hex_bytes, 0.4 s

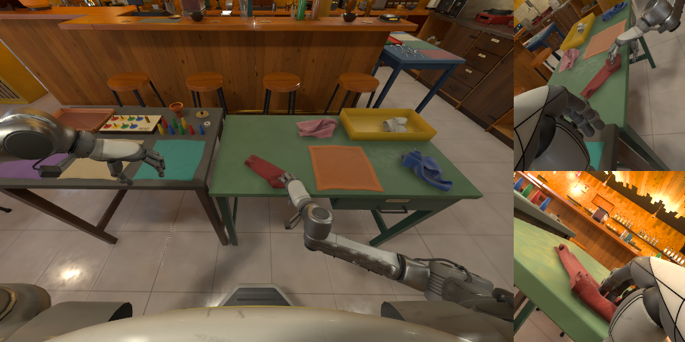R 120 617 406, -14 85 51, -22 -53 82, 85, tips 10 1 134, 25 102 135, 7 102 135, -12 101 131. L -341 412 320, -1 100 0, -86 0 -50, 71, tips 12 -8 134, 25 -94 136, 6 -95 135, -12 -95 131. Base. Head 0 50. Camera 1415, 0 77 64, 100 0 0

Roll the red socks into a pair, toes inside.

80378A8165D78108103DA80084280D8017F28088008067FC8007C47FF800800800800800800514800800800800800800800800800800800800800800800800800
